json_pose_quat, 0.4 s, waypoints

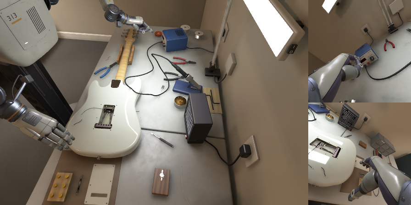R 388 -316 157, 0 0 -100, 100 0 0, 96, tips 15 -12 123, 21 106 124, 4 106 125, -13 107 122, -28 104 102. L 428 464 107, 33 19 -93, -80 -46 -38, 0, tips 33 -78 95, 28 -106 124, 6 -40 64, -10 -37 59, -22 -37 55. Base. Camera 806 -482 716, -19 58 -79, 95 31 0
{"right": {"position": [0.388, -0.316, 0.157], "rotation": [0.001, -0.707, -0.708, 0.000], "gripper": 0.096, "thumb": [0.015, -0.012, 0.123], "index": [0.021, 0.106, 0.124], "middle": [0.004, 0.106, 0.125], "ring": [-0.013, 0.107, 0.122], "little": [-0.028, 0.104, 0.102]}, "left": {"position": [0.428, 0.464, 0.107], "rotation": [0.166, -0.850, 0.490, -0.096], "gripper": 0.000, "thumb": [0.033, -0.078, 0.095], "index": [0.028, -0.106, 0.124], "middle": [0.006, -0.040, 0.064], "ring": [-0.010, -0.037, 0.059], "little": [-0.022, -0.037, 0.055]}, "base": [0.000, 0.000, 0.000]}

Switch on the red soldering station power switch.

{"left": {"position": [0.452, 0.477, 0.025], "rotation": [0.166, -0.852, 0.487, -0.096], "thumb": [0.032, -0.078, 0.094], "index": [0.029, -0.110, 0.121]}}
